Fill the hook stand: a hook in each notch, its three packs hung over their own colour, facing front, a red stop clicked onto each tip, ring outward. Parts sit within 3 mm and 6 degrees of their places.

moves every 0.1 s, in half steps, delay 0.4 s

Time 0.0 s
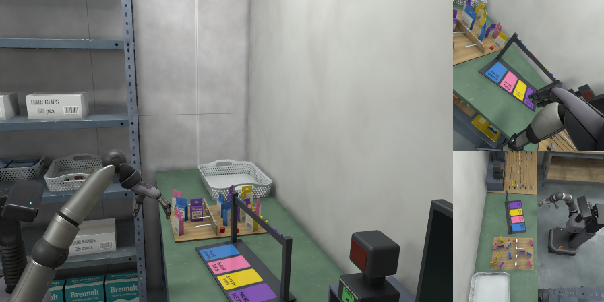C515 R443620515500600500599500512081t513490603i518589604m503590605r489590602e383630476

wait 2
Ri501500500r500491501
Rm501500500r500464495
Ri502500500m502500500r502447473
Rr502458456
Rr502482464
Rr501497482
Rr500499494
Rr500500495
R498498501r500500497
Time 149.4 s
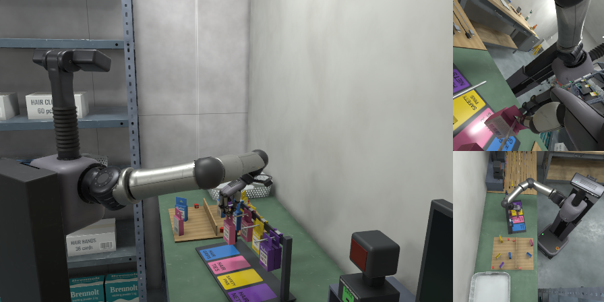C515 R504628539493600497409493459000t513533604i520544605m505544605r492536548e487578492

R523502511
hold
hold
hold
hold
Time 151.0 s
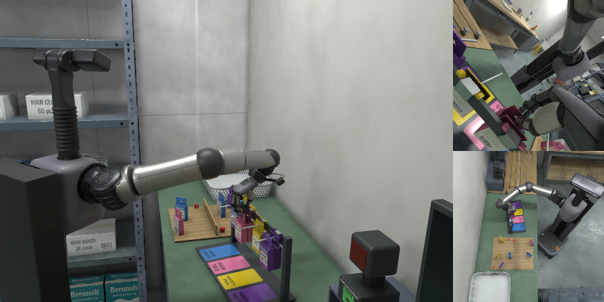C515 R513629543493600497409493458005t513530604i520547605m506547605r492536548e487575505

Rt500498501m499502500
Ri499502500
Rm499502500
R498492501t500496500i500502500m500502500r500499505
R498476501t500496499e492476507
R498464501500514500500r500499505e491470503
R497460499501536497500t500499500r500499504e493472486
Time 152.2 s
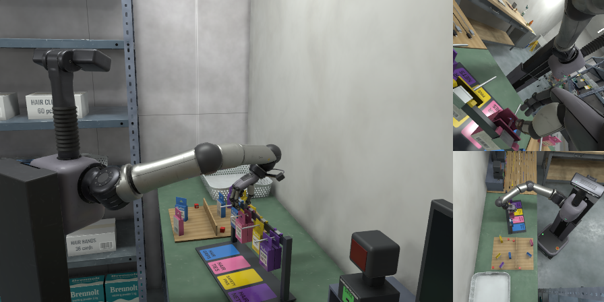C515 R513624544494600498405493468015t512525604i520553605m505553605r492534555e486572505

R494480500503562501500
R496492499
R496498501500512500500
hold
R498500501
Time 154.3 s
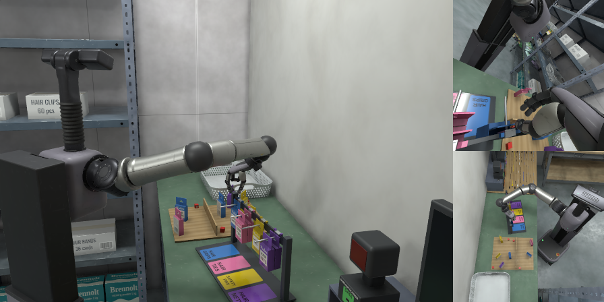C515 R509618564495600503407495536015t512526605i520553605m505553605r492534556e479572509

hold
R494498519500512500500
R491498539500528500500
R485498554499554498500
R485498559499578498500
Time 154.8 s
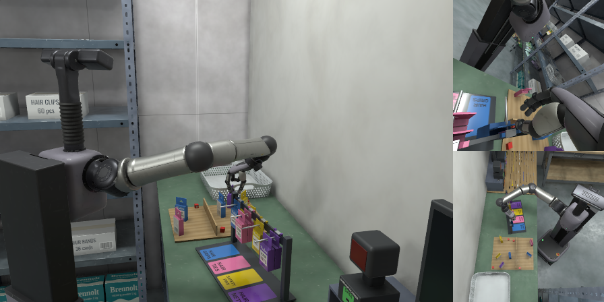C515 R509618565495600503407495536015t512526605i520553605m505553605r492534556e479572509

R484498557499594498500
R486498556499600498500e488524438
R485500559500602500500e494546443
R486500560500602500500e497558450
R486500562502604499500e500560464
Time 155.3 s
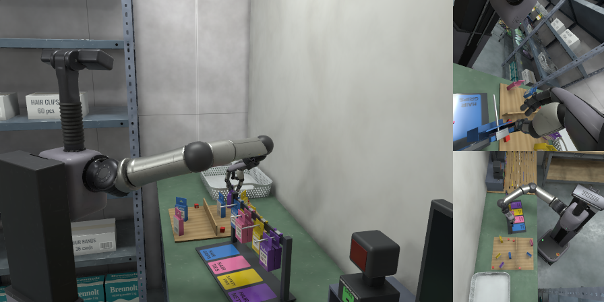C515 R507618572497600503418496557015t512526605i520553605m505553605r492534556e479572507

R486500560501604497500e504552482
R486500560502604499500e505532496
R488502560500604500500e505496515
R488504560500604500500e505464532
R488506560500604500500
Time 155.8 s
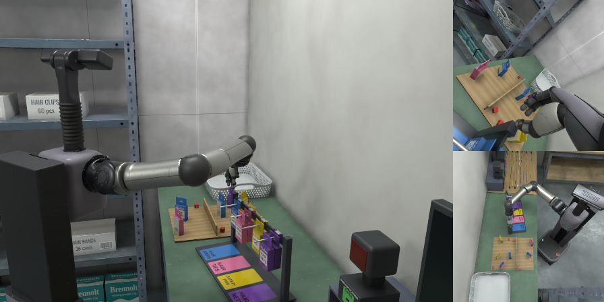C515 R505619584500600501481499598015t512526605i520553605m505553605r492534556e478581496

R488508560502604499500
R488512560502604499500
R486516567502600499500
R485520578502592499500
R480536603502566499500
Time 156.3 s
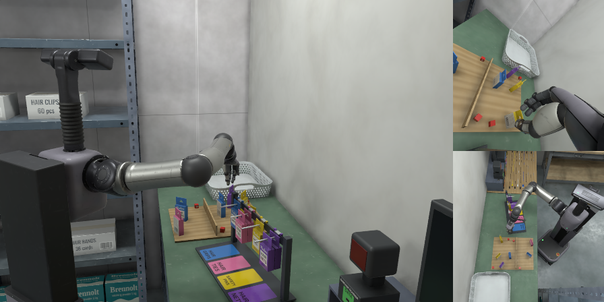C515 R503620595501600500543500590015t512526605i520553605m505553605r492534556e479577500

R475554624
R469572639
R469582639
R472580623
R475570601
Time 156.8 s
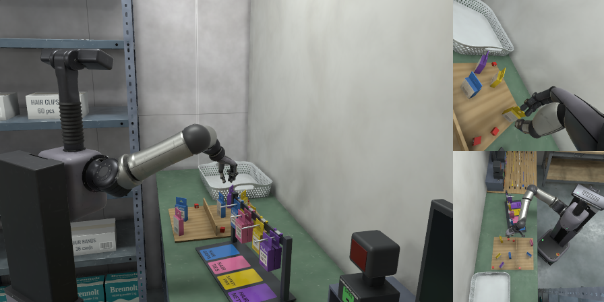C515 R500625611500600499590500543015t512526605i520553605m505553605r492534556e475560532

R483556570
R489542540
R494528519
R496516506
R499508503
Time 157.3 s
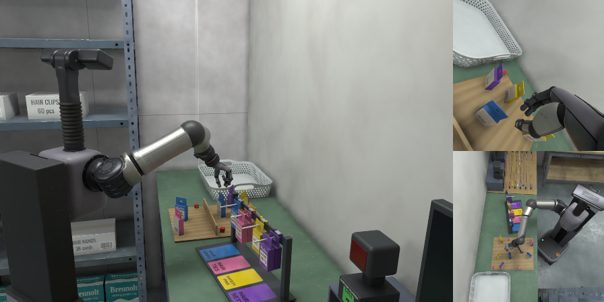C515 R495640636500600499592500540015t512526605i520553605m505553605r492534556e469567558

hold
hold
hold
hold
R497512497
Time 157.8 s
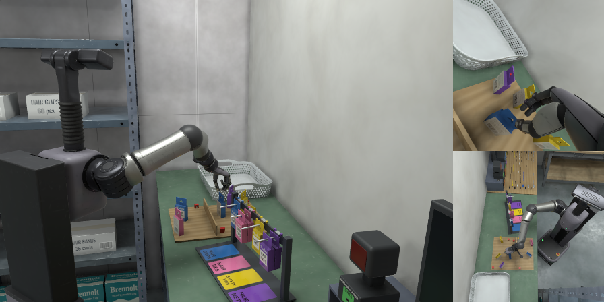C515 R495645640500600500592500540015t512526605i520553605m505553605r492534556e468570561

R495526498e505518502
R496532499
R496526499
R498516501502500499500
hold
hold
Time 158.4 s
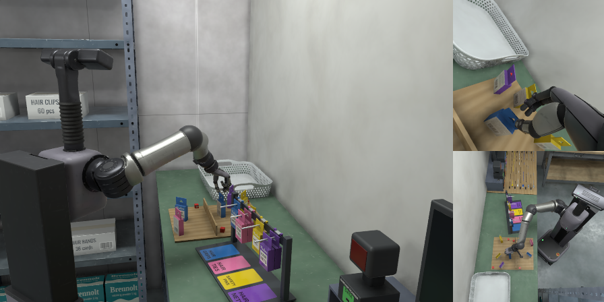C515 R494648640500600500592500540015t512526605i520553605m505553605r492534556e469572562

R497498499
hold
hold
hold
hold
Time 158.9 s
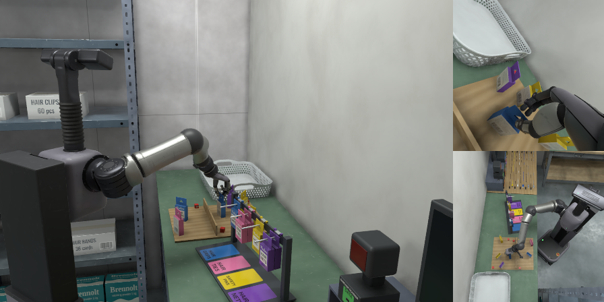C515 R495651640500600500592500540015t512526605i520553605m505553605r492534556e469573562

R496496499
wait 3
R497498499t500505500i500496500m500496500
Rt500506500i500495500m500495500
Rt500506500i500495500m500495500
Rt500506500i500495500m500495500
Rt500505500i500495500m500495500
Rt500505500i500495500m500495500
Rt501504498i499498499m500499499
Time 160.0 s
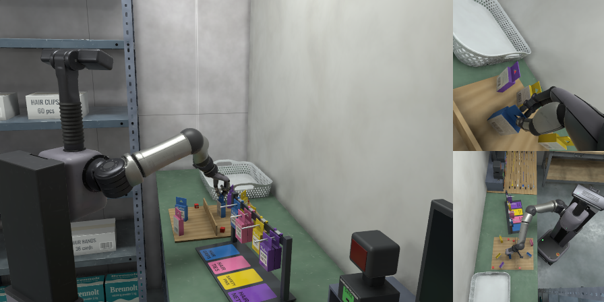C515 R494651640500600500592500540007t512530605i520549605m505549605r492534556e469573562

Rt501508496i498497498m500498497r500500498
R497496499
R497476499t501509497i499496498m500495498r500500497
R496454495500498500500t501508498
R494434477500492500500
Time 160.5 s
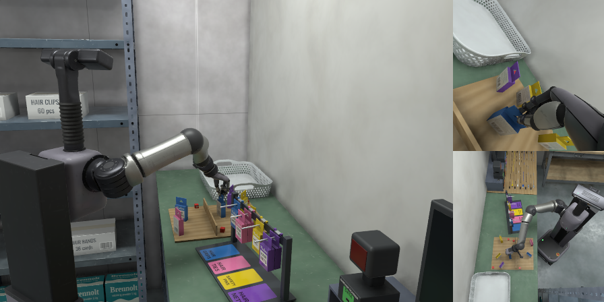C515 R494651640500600500592500540000t513533605i520545606m505545606r492534556e469573562

R490426455500480500500r500500498
R485438429500454500500e537458391
R482454415500428500500e548474362
R480472409500408500500i499496499r500501498e549498348
R480480409500400500500e543516348
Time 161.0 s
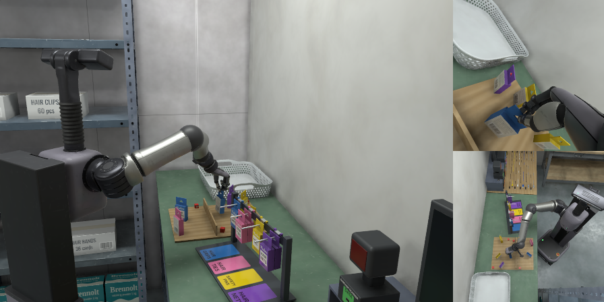C515 R494643637500600500590500543000t512534605i520545605m506545605r492534552e470567557

R479486412500396500500e535536356
R480486414500394500500e527552363
R480486416500394500500r500501499e520566378
R480486416502394499500e513574395
R482488415501394502500e507574413
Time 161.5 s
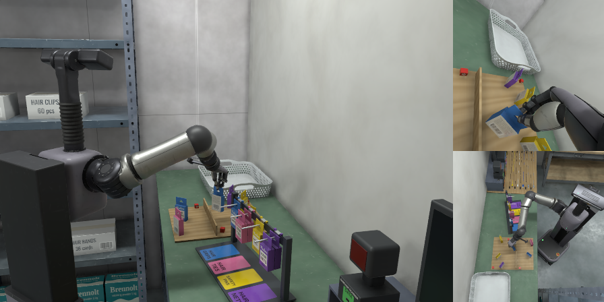C515 R491636620500600500552500586000t512534605i520545606m506545605r492535549e479566529

R482488415501394502500e502562434
R482488415501394502500
R482486415501392502500
R482486415501392502500
R482486415501392502500
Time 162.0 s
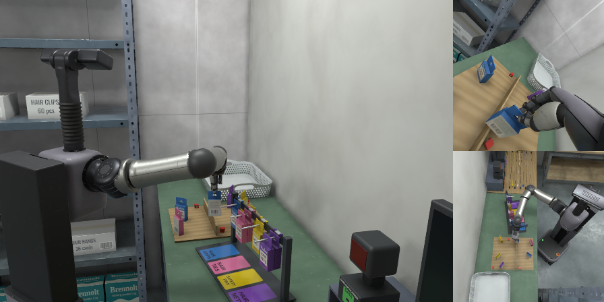C515 R488634602501600500482500598000t512534605i520545606m506545605r492536548e481580508

R484486414501394502500
R486486414498394501500
R490486412498394501500
R493486411498394501500
R498486411498394501500
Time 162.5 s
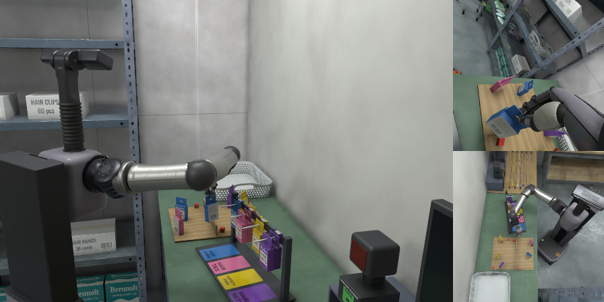C515 R484632585501600501421500561000t512534605i520545606m506545605r492536548e481584504

R504484411498396501500
R520486414496410501500
R535488421496428501500
R542492446496454501500
R541496472
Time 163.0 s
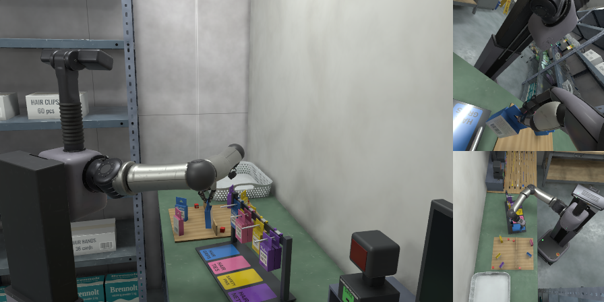C515 R483630570501600502400501500000t512534605i520545606m506545605r492536548e481583504

R530498494497490499500
R518500502
R510500503
hold
hold
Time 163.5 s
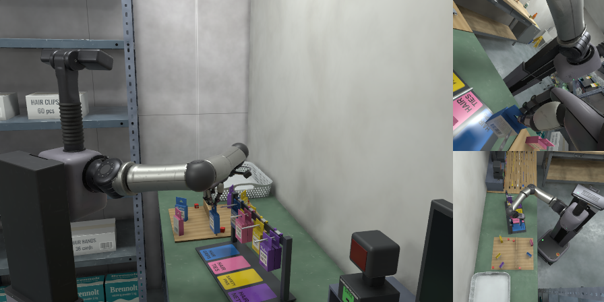C515 R490628558499600501408500462000t512534605i520545606m506545605r492536548e481584503

hold
hold
hold
hold
R499500503
hold
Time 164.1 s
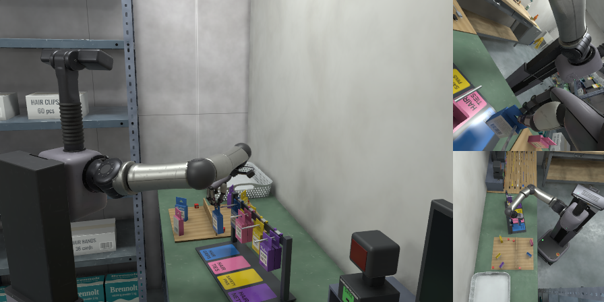C515 R492629558500600500408500461000t512534605i520545606m506545605r492536548e481583504

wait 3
R502496506495500504500
R509496512493500509500
R516496515493500509500
R523498517
R532498518
R541496519
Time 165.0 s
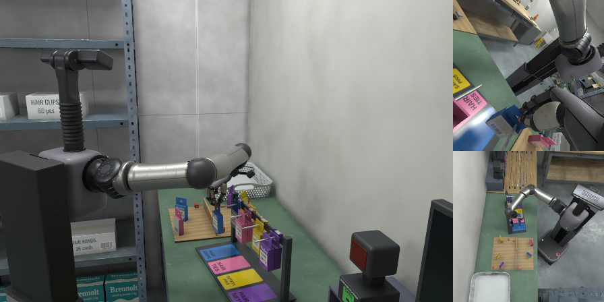C515 R492629558499600500408500461000t512534605i520545606m506545605r492536548e481582505

R546496522
R544496520
R533500516
R523502511499498498500
hold
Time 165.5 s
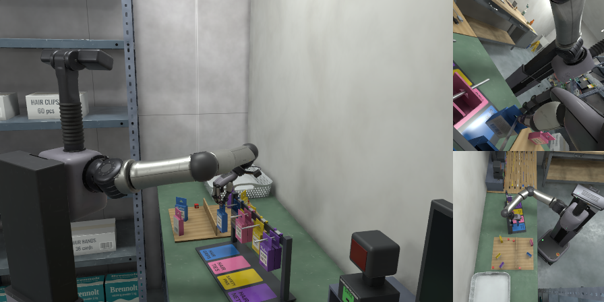C515 R499628562495600497408494461000t512534605i520545606m506545605r492536548e482579515

hold
hold
hold
Rt500498500i500502500m500502500
Rt501499500m501502500
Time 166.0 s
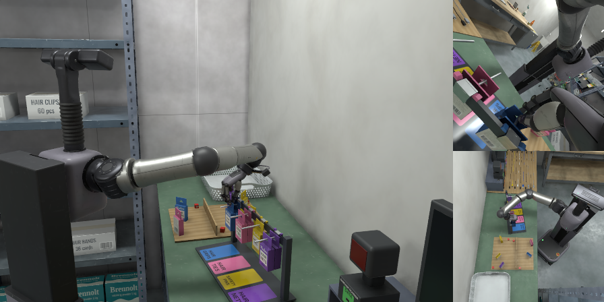C515 R505629564495600496408494461000t512534605i520545606m506545605r492536548e483578521

Rt501499500
Rt501499500i500502500m501502500
hold
Rt501499500m500502500
Rt501498500i500502500m500502500
hold
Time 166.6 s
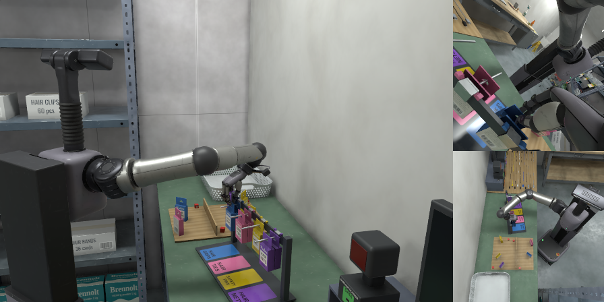C515 R505629564496600496408495460001t513533605i520547606m506547605r492536548e483578521

Rt500497500m500502500
Rt500496500i500502500
Rt499495501m500502500
Ri501502500m500502500
Rt500500501i501502500m500502500
Rt500502500i501502500
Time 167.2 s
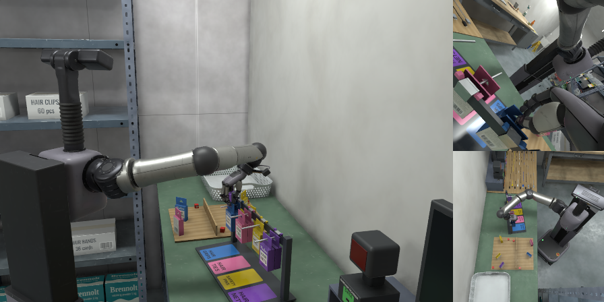C515 R505629564496600496408495460007t514531604i520550606m507551605r492536548e483578521

R499488503t499497500i499500500m499500500r500499505e496484506
R499466503t498496499i499500500e491464512
R503450509500516500500r500499505e486454516
R507448519500544500500t500499500m499500500r500499504
R512460528501572497500
R515474531501590497500r500500501
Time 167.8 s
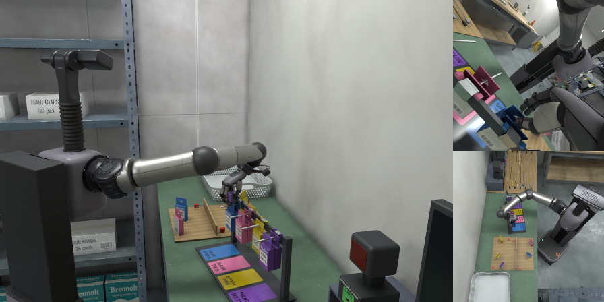C515 R505628565496600496408495460013t513528605i520553606m506553605r492535551e482576522

R515484529501598497500
R514488527502600499500
R512490528502602499500
R510490528500602500500
R511492530499602498500
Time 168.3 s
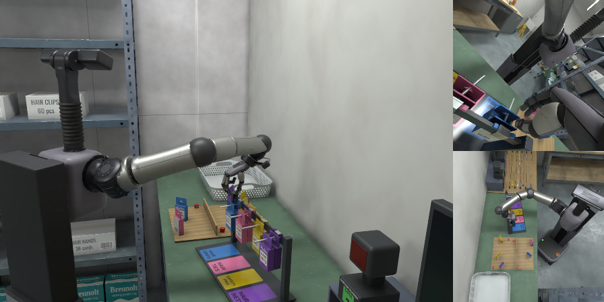C515 R507620569496600498400496497014t513526605i520553606m505553605r492534556e481572521

R511492530499602498500
R513494529499602498500
R513496529502602499500e491532433
R511498530502602499500e492550437
R512500532502602499500e496564448
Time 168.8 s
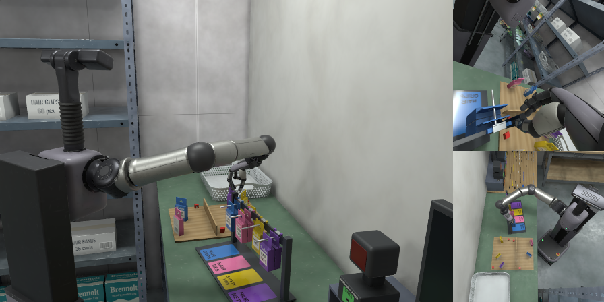C515 R510619575497600501422497563014t513526605i520553606m505553605r492534555e480573508

R512500532499602498500e496562459
R513502531499602498500e497546474
R513502531499604498500e500528487
R513504531502604499500e499502498
R513508531502604499500e502482512
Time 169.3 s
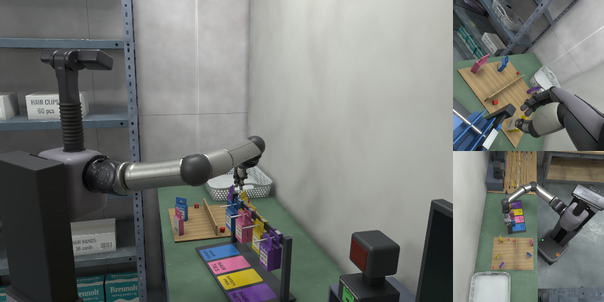C515 R513619580499600501474499597014t513526605i520553606m505553605r492534555e478580498

R513510531502604499500
R517518536500594500500
R522530549500578500500
R533550567500554500500
R541574585
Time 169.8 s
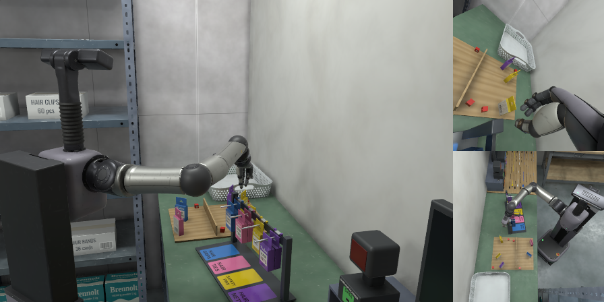C515 R516620586500600500550500587014t513526605i520553606m505553605r492534555e478582497

R542590587
R536594576502504499500
R525584557
R514564533
R505544515
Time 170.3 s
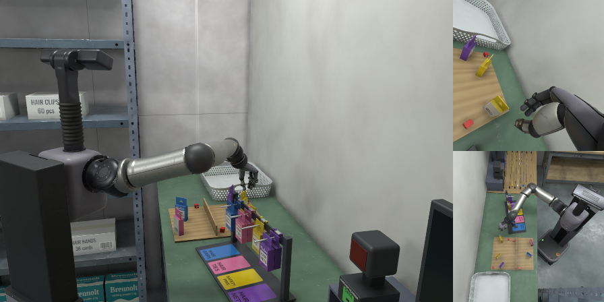C515 R523629598500600499582501558014t513526605i520553606m505553605r492534555e480571517

R501526504
R498514501
R498508501
hold
hold
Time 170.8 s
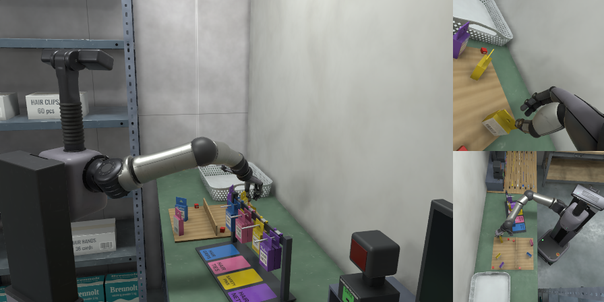C515 R527644607500600500582500557014t513526605i520553606m505553605r492534555e481573528

hold
R496512499499500498500
R495526498
R493532498
R496528499
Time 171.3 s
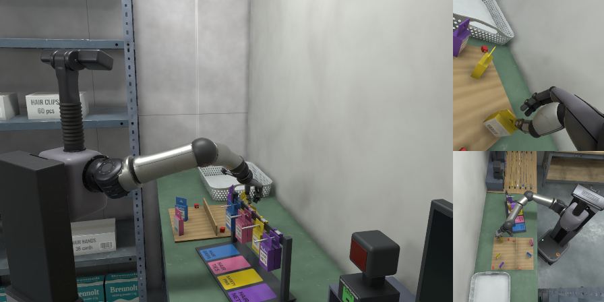C515 R527646607500600500582500557014t513526605i520553606m505553605r492534555e481574529

hold
hold
R497502499
R497500499
hold
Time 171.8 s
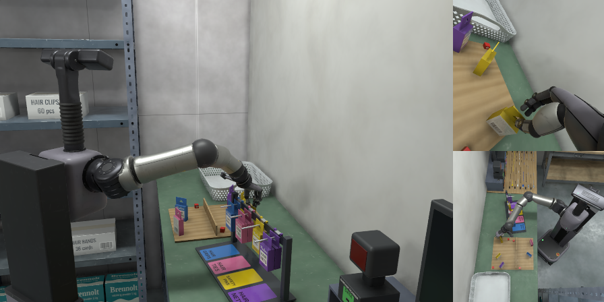C515 R527651607500600500582500557014t513526605i520553606m505553605r492534555e481575530

hold
Rt500506500i500494500m500495500
hold
Rt500506500i500494500m500495500
Rt500506500i500494500m500495500
Rt500506500i500494500m500495500
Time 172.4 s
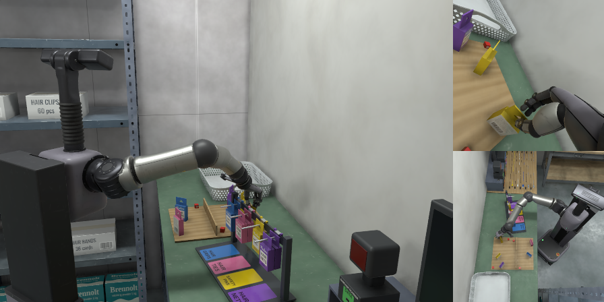C515 R527651607500600500582500557014t513526605i520553606m505553605r492534555e481575530

Rt500503499i500497499m500498499
Rt500506497i499497498r500500499
Rt501509496i499497498m500498498r500500497
R498488501i500500499m500497498
R498468501t502510497i500499499m500495498
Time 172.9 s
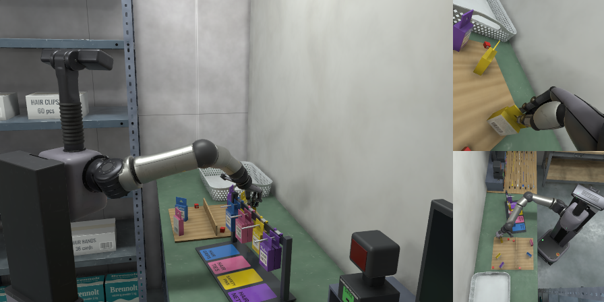C515 R527651607500600500582500557000t513533606i520545606m505545606r492534555e481575530

R496434499r500500498e497482480
R496396499e494472472
R496362499500484500500e494472460
R497342499500456500500r500500498e494478453
R497332499498432501500e496486459
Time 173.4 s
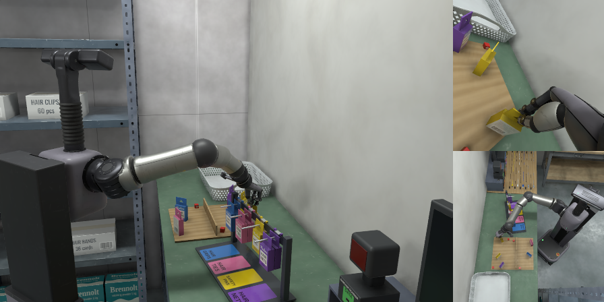C515 R527647607500600500582500557000t512533605i520542605m506545605r492534552e481574529

R497334499500416500500e498492475
R496346499500416500500r500501499e497492499
R496366501500426500500e495490517
R494392502502444499500
R494422502500464500500
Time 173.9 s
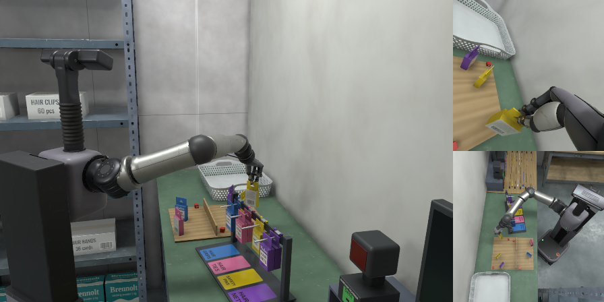C515 R527621607500600500567500574000t512533605i520542605m506545605r492534550e480570522

R496448499500480500500
R496468499
R497480499
Rt503510497r500501499
R498494501
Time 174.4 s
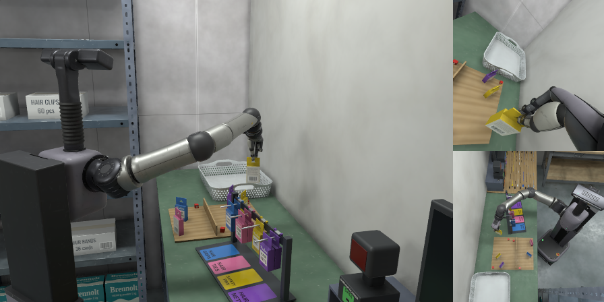C515 R527597607500600500531500595000t512533605i520542605m506545605r492535549e479567525

hold
hold
hold
B498498502
B491493507
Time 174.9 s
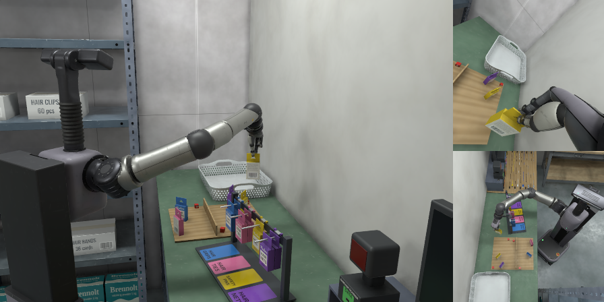C515 R527595607500600500529500596000t513533605i520542605m506545605r492536548e479566526

B481484514
B471476521
B463469527
B457464531
B453460535
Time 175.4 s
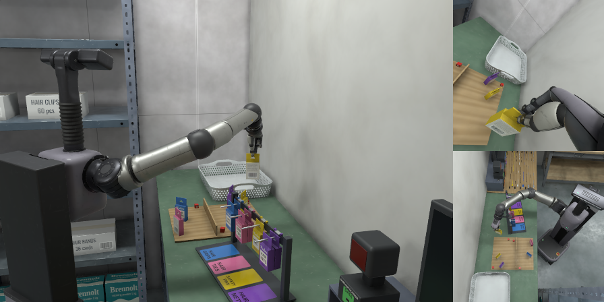C515 R526596607500600499528501596000t513533605i520542606m506545605r492536548e479566525

B451458537
B451457537
B453459535
B458463532
B464469527
